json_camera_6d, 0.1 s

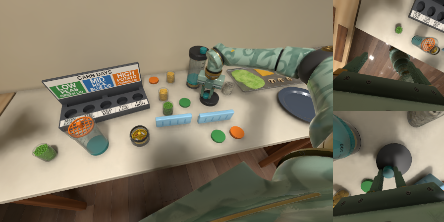R 200 -82 691, 1 63 78, 91 31 -26, 28. L -465 33 197, 0 63 78, 90 -34 28, 110. Base. Head -26 51. Camera 530, 0 -63 -78
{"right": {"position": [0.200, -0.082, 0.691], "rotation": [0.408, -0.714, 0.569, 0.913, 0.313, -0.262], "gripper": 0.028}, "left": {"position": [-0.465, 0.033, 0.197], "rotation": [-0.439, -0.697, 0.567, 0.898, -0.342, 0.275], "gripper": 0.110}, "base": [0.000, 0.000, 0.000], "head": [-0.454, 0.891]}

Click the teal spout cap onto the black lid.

{"right": {"position": [0.200, -0.081, 0.692], "rotation": [0.408, -0.714, 0.569, 0.913, 0.313, -0.262], "gripper": 0.018}, "left": {"position": [-0.465, 0.033, 0.197], "rotation": [-0.439, -0.697, 0.567, 0.899, -0.342, 0.275], "gripper": 0.110}, "base": [0.000, 0.000, 0.000], "head": [-0.454, 0.891]}
